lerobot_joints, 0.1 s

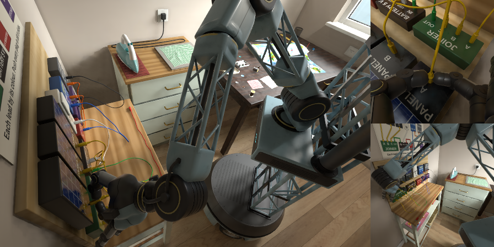R joints -24 46 54 105 -104 66 -23, 568 622 996, 76 17 -63, -61 50 -61, 5, tips 0 -18 157, 30 107 171, 0 11 159, -30 106 171. Torso joints 447. Base. Camera 335 702 1519, 18 -64 -75, -92 -37 10
{"j1.pos": -24.2, "j2.pos": 45.7, "j3.pos": 53.8, "j4.pos": 105.1, "j5.pos": -104.2, "j6.pos": 65.8, "j7.pos": -23.3, "grip.pos": 3, "thumb_x.pos": 0.0, "thumb_y.pos": -17.7, "thumb_z.pos": 156.9, "index_x.pos": 30.3, "index_y.pos": 106.8, "index_z.pos": 171.0, "middle_x.pos": 0.0, "middle_y.pos": 10.5, "middle_z.pos": 159.0, "ring_x.pos": -30.3, "ring_y.pos": 106.3, "ring_z.pos": 171.4, "t1.pos": 446.7, "forward.pos": 0.0, "left.pos": 0.0, "turn_left.pos": 0.0}

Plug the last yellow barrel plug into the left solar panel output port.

{"j1.pos": -24.5, "j2.pos": 46.2, "j3.pos": 53.4, "j4.pos": 104.0, "j5.pos": -104.2, "j6.pos": 65.6, "j7.pos": -23.9, "grip.pos": 0, "thumb_x.pos": 0.0, "thumb_y.pos": -5.9, "thumb_z.pos": 150.8, "index_x.pos": 30.3, "index_y.pos": 105.8, "index_z.pos": 171.0, "middle_x.pos": 0.0, "middle_y.pos": -8.8, "middle_z.pos": 147.6, "ring_x.pos": -30.3, "ring_y.pos": 108.6, "ring_z.pos": 169.8, "t1.pos": 446.8, "forward.pos": 0.0, "left.pos": 0.0, "turn_left.pos": 0.0}
